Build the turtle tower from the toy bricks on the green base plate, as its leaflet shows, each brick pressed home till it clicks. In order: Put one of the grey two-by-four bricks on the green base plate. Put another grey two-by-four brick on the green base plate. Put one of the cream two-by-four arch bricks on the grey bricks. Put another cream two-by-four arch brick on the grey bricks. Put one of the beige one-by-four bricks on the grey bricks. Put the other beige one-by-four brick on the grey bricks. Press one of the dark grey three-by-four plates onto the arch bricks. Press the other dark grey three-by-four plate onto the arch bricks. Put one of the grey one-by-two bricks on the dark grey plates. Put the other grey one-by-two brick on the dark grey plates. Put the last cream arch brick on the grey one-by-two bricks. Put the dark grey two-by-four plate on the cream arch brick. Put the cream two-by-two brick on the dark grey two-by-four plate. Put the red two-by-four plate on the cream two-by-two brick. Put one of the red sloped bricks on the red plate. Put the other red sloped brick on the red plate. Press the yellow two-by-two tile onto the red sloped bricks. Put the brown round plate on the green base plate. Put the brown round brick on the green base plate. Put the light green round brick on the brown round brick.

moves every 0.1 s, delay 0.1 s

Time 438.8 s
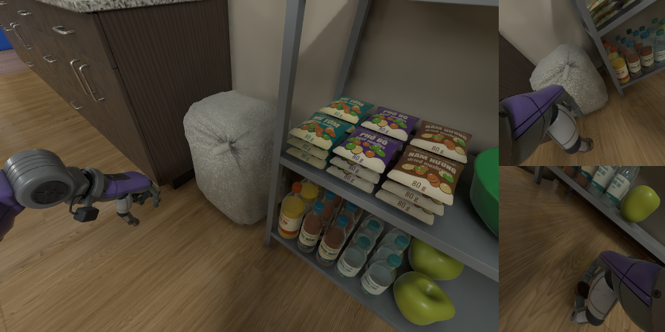C542 R557719229499600500554500584016t517524607i518565609m506545563r490543555e550604177 L440609328501600500449500414027t514482624i515424625m507457574r490459566e380556250 E515542

hold
hold
R502491501
R506480503e501491478
R512466506500498499500e510486470
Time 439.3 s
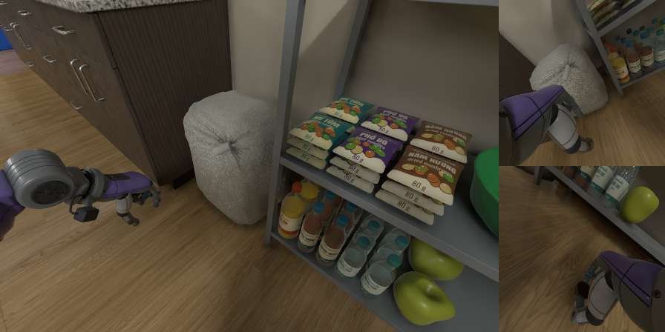C542 R558716230499600500554500584016t517524607i518565609m506545563r490543555e550602173 L440609328501600500449500414027t514482624i515424625m507457574r490459566e380556250 E515542

R519456510500496499500e527481470
R527452514500493500500
R532451517500492500500
R536453519500492500500t498503497
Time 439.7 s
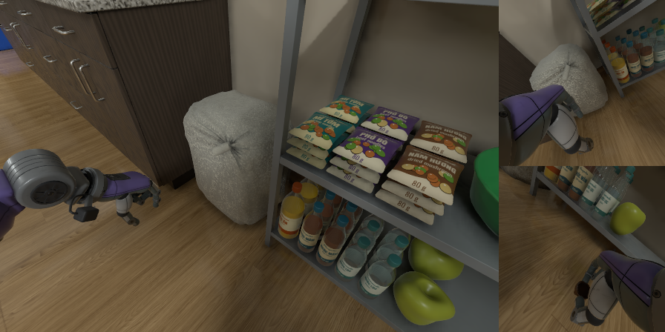C542 R567698234500600500548500588016t517524607i518565609m506545563r490543555e567593163 L440609328501600500449500414027t514482624i515424625m507457574r490459566e380556250 E515542

R538455519500491501500
R540456521500491501500
R539455521500492500500
R535453520500492500500e560453527
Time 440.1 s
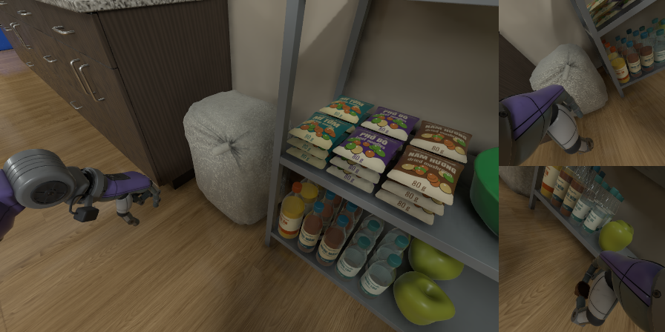C542 R582679243500600500537500593016t516525606i518565609m506545563r490543555e593579167 L440609328501600500449500414027t514482624i515424625m507457574r490459566e379556250 E515542

R532449518500492500500e561441534
R526447513500492500500e551434532
R519443510500492500500e539431531
R512439508500492500500e531425531
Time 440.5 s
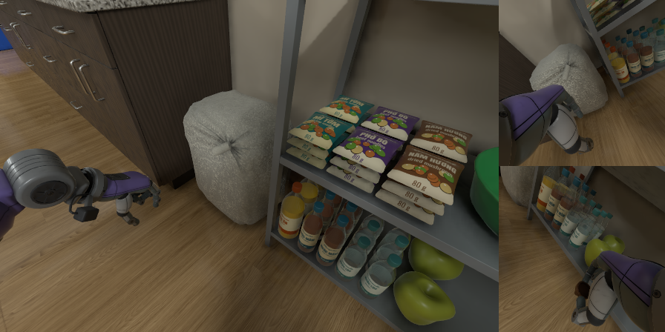C542 R595657249501600500526499597016t516525606i518565609m506545563r490543555e615552180 L440609328501600500449500414027t514482624i515424625m507457574r490459566e379555250 E515542

R506438505500492501500
R501438503500492501500
R499439503500492500500e500417537
R499438503500492500500e488417535
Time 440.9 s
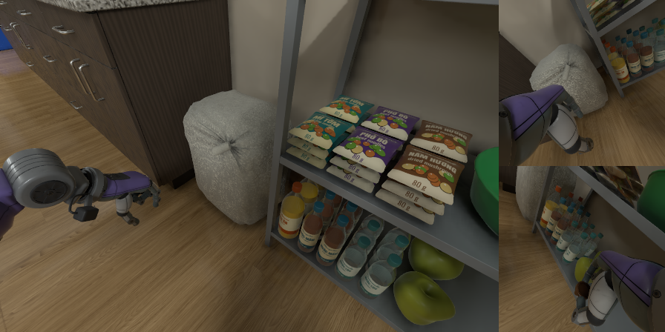C542 R596631251500600501515499599016t516525606i518565609m506545563r490543555e620518195 L440609328500600500449500414027t514482624i515424625m507457574r490459566e379555250 E515542

R498437503500491500500e478418522
R498437503500491500500e470427502
R499438503500491500500
R500441503500492501500t500503499i501490495
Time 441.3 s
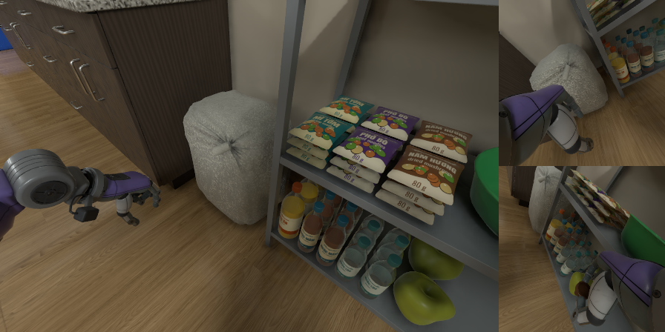C542 R596601252501600501501499600016t516525606i518565609m506545563r490543555e609487197 L440609328501600500449500414027t514482624i515424625m507457574r490459566e379555250 E515542

R500446503500493501500
R499457502500494500500
R499471501499496500500
R500485501
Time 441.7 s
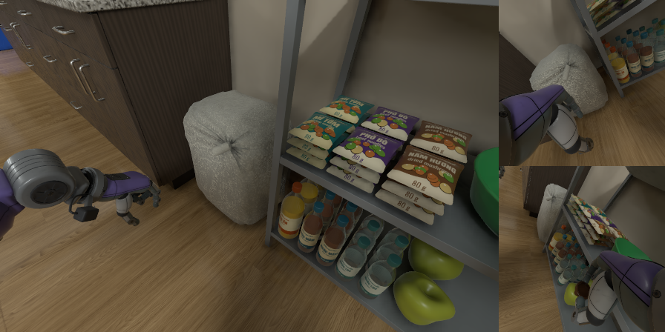C542 R595584253501600501493499600016t516524607i517565608m506545563r490543555e597477183 L440609328501600500449500414027t514482624i515424625m507457574r490459566e379555250 E515542

R501495501500499500500
hold
hold
R500500500
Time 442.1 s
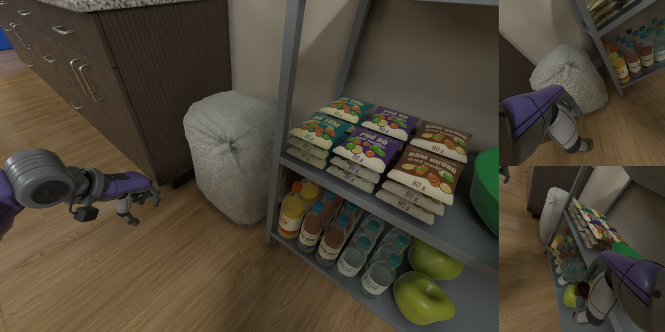C542 R596582253501600500492500600016t516524607i517565608m506545563r490543555e597477182 L440609328501600500449500414027t514482624i515424625m507457574r490459566e379555250 E515542

R500499500 L500499500
R500496500e500498498 L500496500e500497500
R500493500e499495497 L500493500e499493500
R500489500e499493496 L500489500e499490500
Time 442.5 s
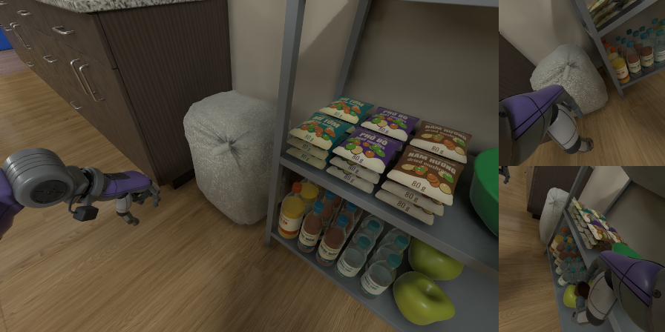C542 R596581253501600500492500600016t516524607i517565608m506545563r490543555e597477181 L440609328501600500449500414027t514482624i515424625m507457574r490459566e379555250 E515542

R500486500e498491494 L500486500e499487500
R500482500e498488494 L500481500e499484500
R500478500e498485492 L500478500e499482500
R500475500e498483491 L500475500e499479500
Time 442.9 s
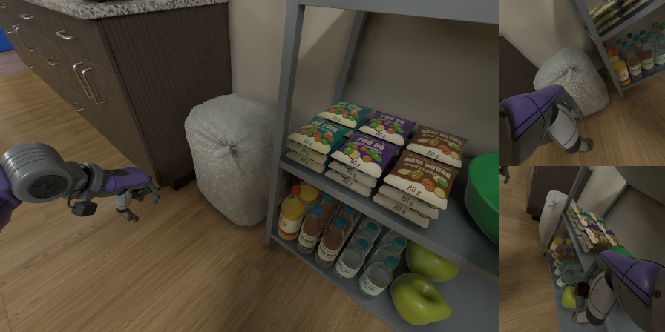C542 R596579254501600500492500600016t516524607i517565608m506545563r490543555e596477179 L440606329501600500449500414027t514482624i515424625m507457574r490459566e379554251 E515542

R500473499e498483489 L500472500e499477500
R500474499e499482491 L500474500e499478499
R500475500501500500500e501481494 L500475500e500480498
R500477500e502480497 L500476500e501481498
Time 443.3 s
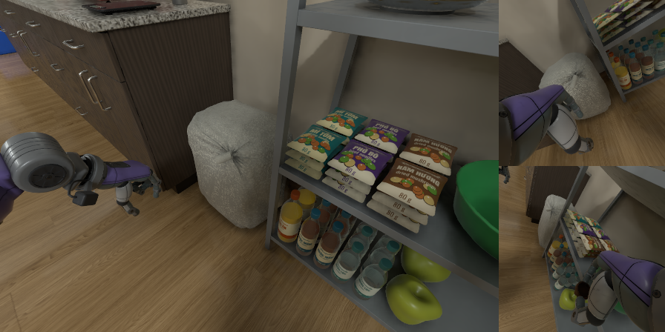C542 R596576257501600501492499600016t516524607i517565608m506545563r490543555e596478178 L441604331501600500449500414027t514482624i515424625m507457574r490459566e380553253 E515542

R500477500e502478499 L500477500501500500500e501481497
R500478500e502477501 L499478500e501482497
R500478500e502478500 L499477500e502483498
R500479500e502478501 L500479500e502484498
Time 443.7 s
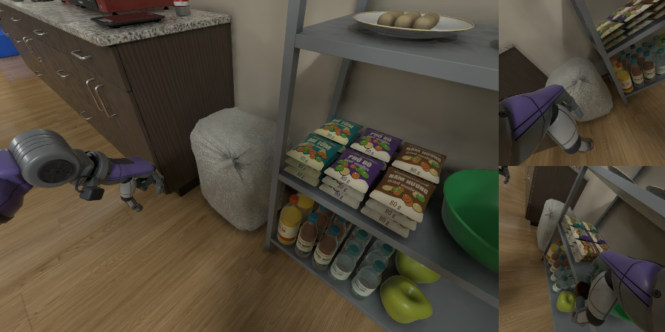C542 R597577260501600501492499600016t516524607i517565608m506545563r490543555e598479181 L441604335501600501449501414027t514482624i515424625m507457574r490459566e381555256 E515542

R500480500e502477502 L501480500e503485498
R500479500e502477501 L500479500e503484498
R500479500e502477501 L500478500e503483498
R500479500e502477502 L500479500e503483498
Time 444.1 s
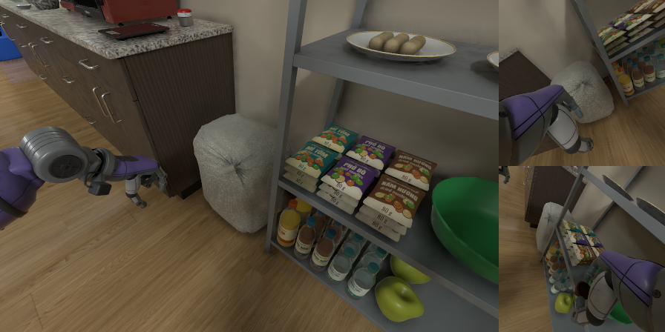C542 R598578263501600501492499600016t516524607i517565608m506545563r490543555e599480184 L442605338501600501449501414027t514482624i515424625m507457574r490459566e383559258 E515542

R500478500e502477501 L500479500e503482498
R500478500e501476502 L500479500e503482498
R500479500e501475503 L500478500e503482498
R500478500e501478501 L500478500e503482499
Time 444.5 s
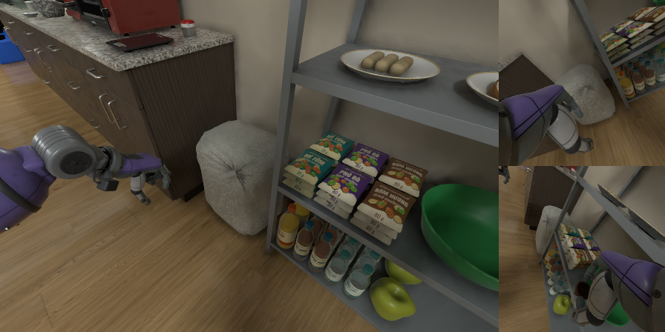C542 R599580266501600501492499600016t516524607i517565608m506545563r490543555e601480189 L443607341501600501449501414027t514482624i515424625m507457574r490459566e385562261 E515542

R500478501e501479499 L500478501e503482499
R500479500e501480500 L500480500e503482499
R500480500e501479501 L500481500e502482498
R500481500e501480501 L500480500e502482499
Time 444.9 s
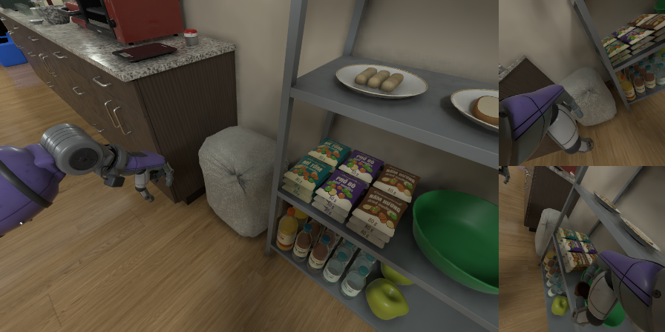C542 R600580269501600501492499600016t516524607i517565608m506545563r490543555e602481191 L444608344501600501449501414027t514482624i515424625m507457574r490459566e387564263 E515542

R500481501e501481500 L500480500e502483499
R500480500e502482498 L500480501e502483499
R500481500e502481500 L500481501e503483499
R500479500e501480499 L500479500e502481499
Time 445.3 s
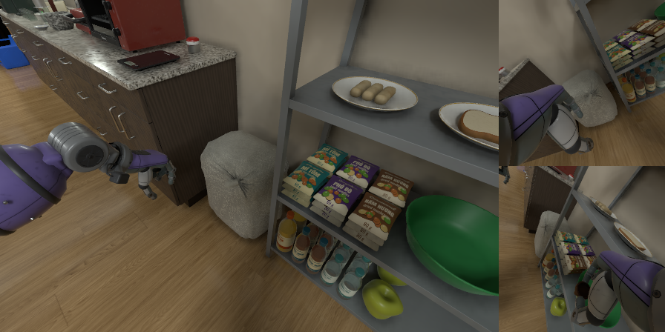C542 R601581272501600501492499600016t516524607i517565608m506545563r490543555e603482194 L445608347501600501449501414027t514482624i515424625m507457574r490459566e389566265 E515542

R500478500e502482496 L500479500e502481499
R500477500e502483495 L500478500e502481499
R501479500e502483497 L501478500e502481500
R501480500e502483497 L500480500e501481500
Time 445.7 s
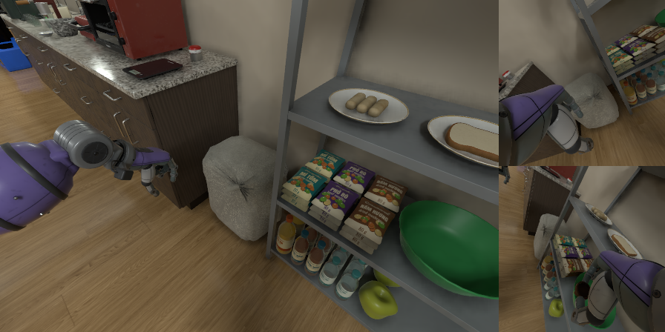C542 R601581274501600501492499600016t516524607i517565608m506545563r490543555e605484194 L446608349501600501449501414027t514482624i515424625m507457574r490459566e390567267 E515542

R500480501e502484497 L500480500e501481499
R500478501e502484495 L500478500e501481499
R500479500e502485495 L500479500e502482500
R500479500e503486494 L500480500e502482500
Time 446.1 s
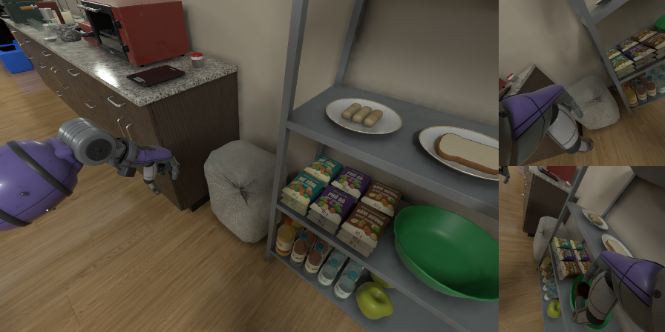C542 R602581276501600501492499600016t516524607i517565608m506545563r490543555e606486194 L446608351501600501449501414027t514482624i515424625m507457574r490459566e391568269 E515542

R500479500e503486494 L500480500e501481500
R500479500e503486494 L500479500e501481500
R500479500e503486495 L500479500e502481500
R500480500e504487495 L500480500e502481499
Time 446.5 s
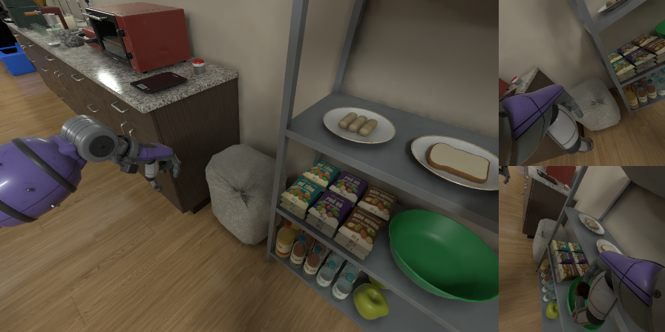C542 R602581278501600501492499600016t516524607i517565608m506545563r490543555e608489194 L447608353501600501449501414027t514482624i515424625m507457574r490459566e393568270 E515542

R500482500e504487496 L500482500e502481499
R500484500e505487498 L500484500e502482499
R500487500e505491498 L500487500e502485499
R500491500e505497496 L500491499499500500500e502491499
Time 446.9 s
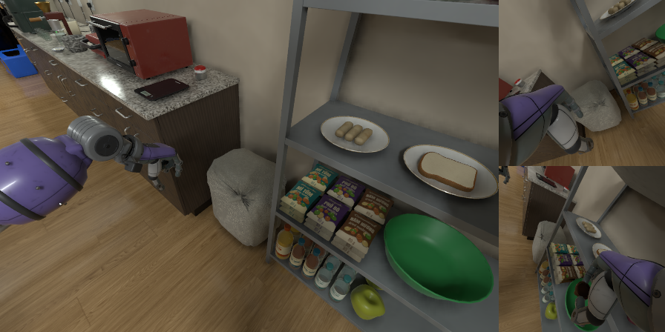C542 R603583280501600501492499600016t516524607i517565608m506545563r490543555e611493195 L447610355501600501449501414027t514482624i515424625m507457574r490459566e394570272 E515542

R500495500499500500500e504503495 L500496499e501496500
R500497500e503504496
hold
hold
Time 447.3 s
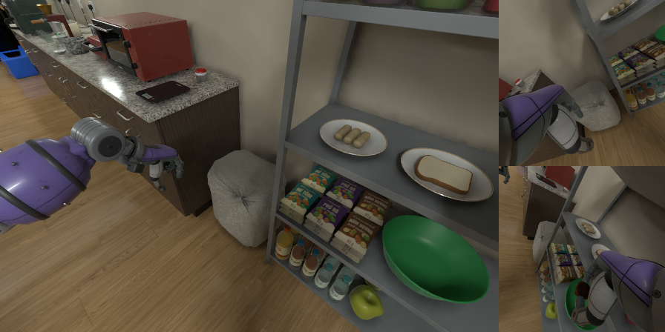C542 R603583280501600500492500600016t516524607i517565608m506545563r490543555e612496194 L447611355501600500449500414027t514482624i515424625m507457574r490459566e394570272 E515542

hold
Re503507495
Re508521488
Re511532483
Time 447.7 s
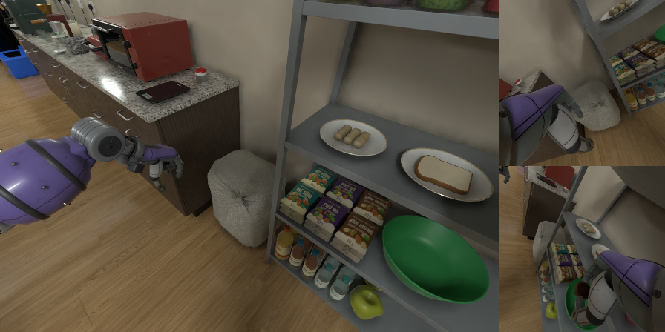C542 R603583280501600500492500600016t516524607i517565608m506545563r490543555e614499191 L447611355501600500449500414027t514482624i515424625m507457574r490459566e394570272 E515542

Re510533485
Re508530488
Re506528490
Re505526492
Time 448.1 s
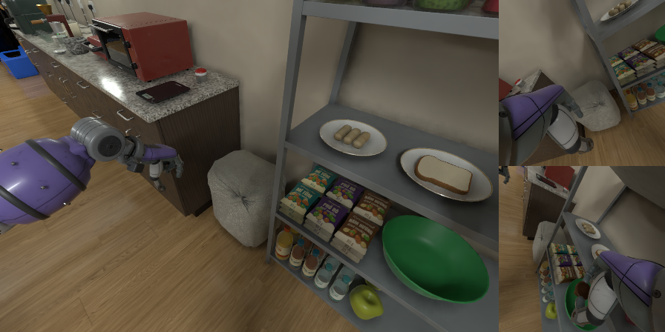C542 R603583280500600500492500600016t516524607i517565608m506545563r490543555e617512186 L447611355501600500449500414027t514482624i515424625m507457574r490459566e394570272 E515542

Re504524494
Re503520496
Re502517498
Re502517496
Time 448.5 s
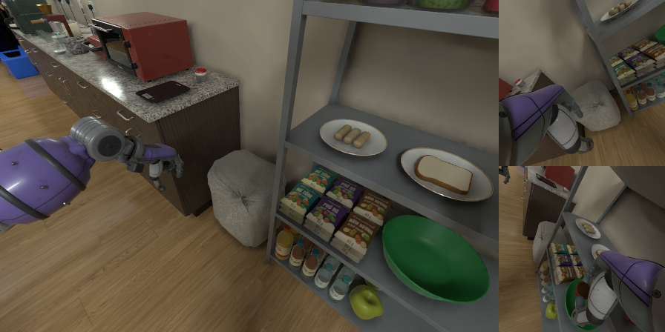C542 R603583280500600500492500600016t516524607i517565608m506545563r490543555e618521184 L447611355501600500449500414027t514482624i515424625m507457574r490459566e394570272 E515542

Re501514499
Rt499503497e501513499
Re501512499
Re501512498
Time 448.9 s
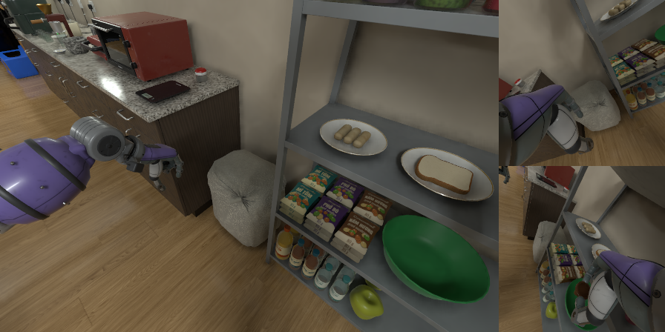C542 R603583280500600500492500600016t516524607i517565608m506545563r490543555e619527183 L447610355501600500449500414027t514482624i515424625m507457574r490459566e394570272 E515542

hold
Re501510500
hold
Re501510500
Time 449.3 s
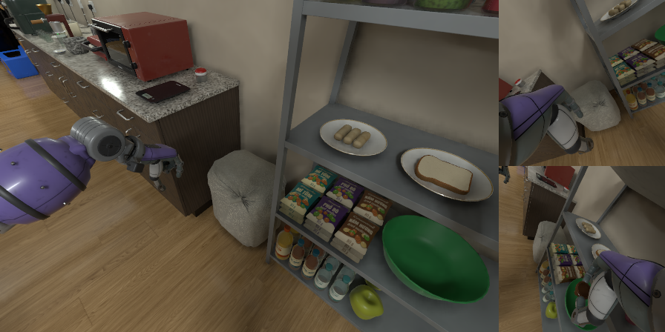C542 R603583280501600500492500600016t516524607i517565608m506545563r490543555e619531183 L447611355501600500449500414027t514482624i515424625m507457574r490459566e394570272 E515542

Re501511500
hold
Re500509500 Le501500500
Re500511500 Le502500500
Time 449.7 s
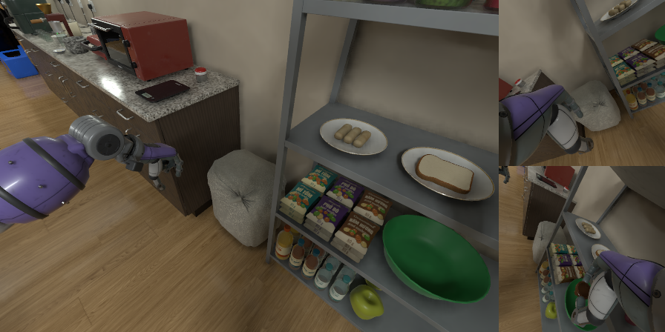C542 R603583280500600500492500600016t516524607i517565608m506545563r490543555e619534183 L447610355501600500449500414027t514482624i515424625m507457574r490459566e394570272 E515542

Re499510500
Re500510500 Le501501500
Re499511500
Re499511501
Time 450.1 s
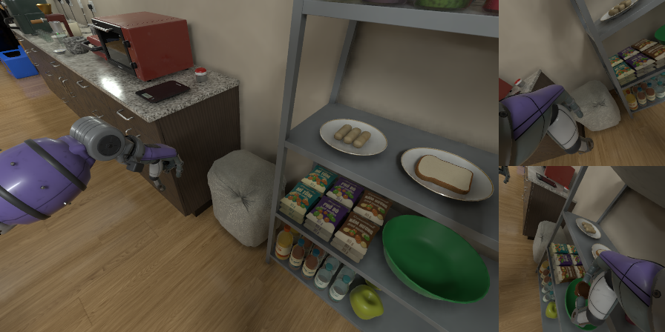C542 R603583280501600500492500600016t516524607i517565608m506545563r490543555e619539183 L447610355501600500449500414027t514482624i515424625m507457574r490459566e395571272 E515542

Re499512501
Re499512501
hold
hold
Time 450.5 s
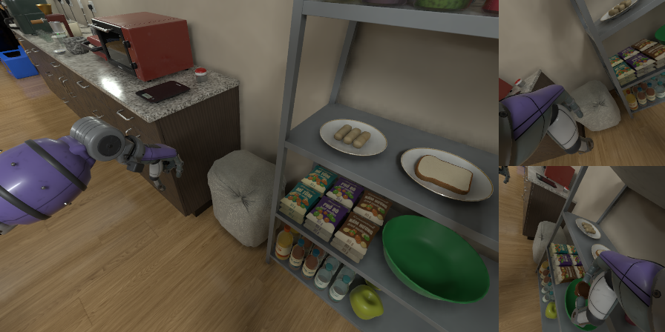C542 R603583280501600500492500600016t516524607i517565608m506545563r490543555e618543183 L447610355501600500449500414027t514482624i515424625m507457574r490459566e395571272 E515542

hold
E496503
E478515
E454530
E439541
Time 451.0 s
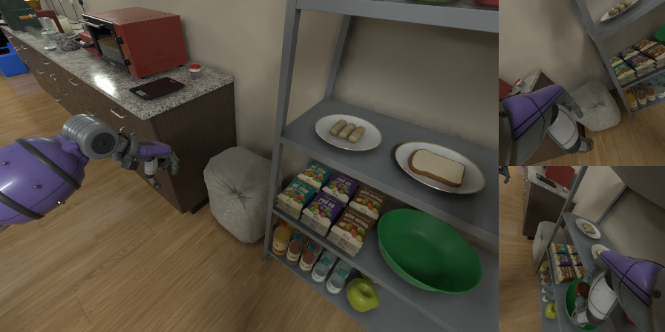C545 R599582288500600500485500599016t516524607i517565608m506545563r490543555e621542192 L438609351501600500456500410027t514482624i515424625m507457574r490459566e392570265 E511545

E445536
hold
hold
hold
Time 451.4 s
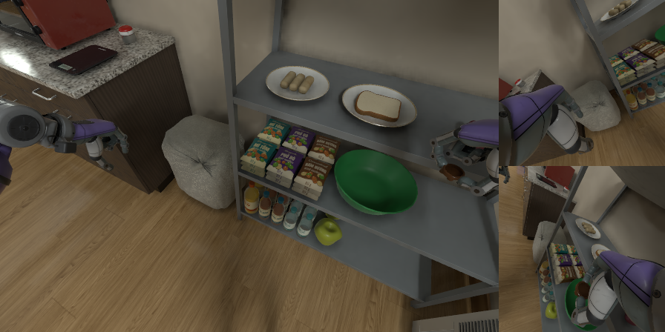C552 R586579307500600500467500594016t516524607i517565608m506545563r490543555e626539217 L416607339501600500473500404027t514482624i515424625m507457574r490459566e387567245 E500552

hold
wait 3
B500501502
B502503507
B504505515
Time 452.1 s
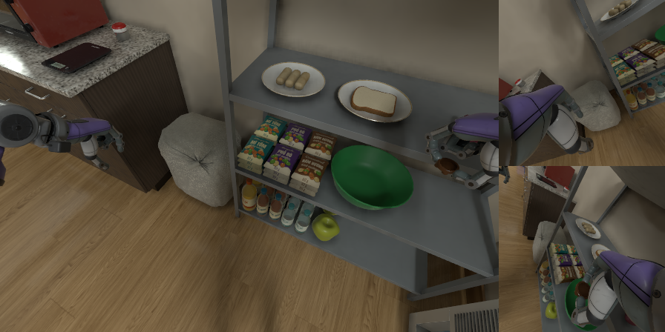C552 R586579307500600500466500594016t516524607i517565608m506545563r490543555e625539218 L416607339501600500474500404027t514482624i515424625m507457574r490459566e386567245 E500552

R499500501 B506508523
B507512532
B509515539
B510517546
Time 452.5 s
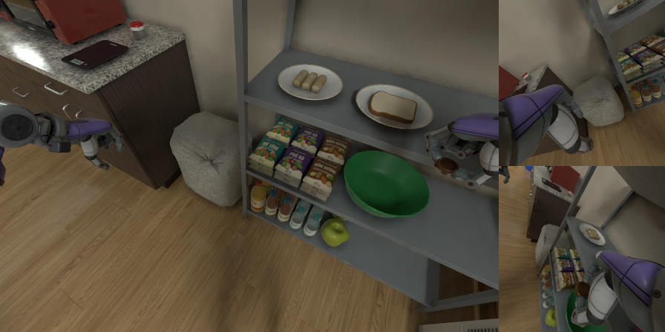C552 R585579307500600500466500594016t516524607i517565608m506545563r490543555e625539220 L416606338500600500474500404027t514482624i515424625m507457574r490459566e385567244 E500552

B511519553
B513522560
B514524565
B515526569
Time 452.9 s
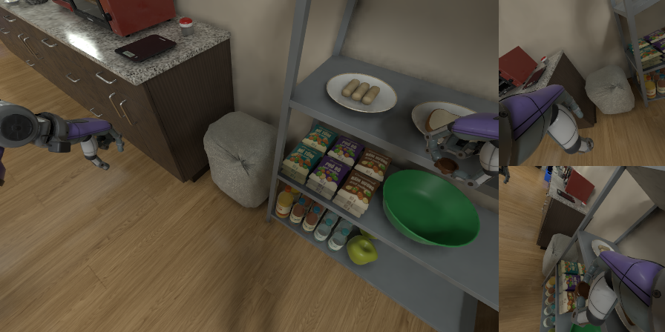C552 R585579307500600500466500594016t516524607i517565608m506545563r490543555e624539222 L416606339501600500474500404027t514482624i515424625m507457574r490459566e384567243 E500552

B516528574
B517530578
B517531581
B518532585
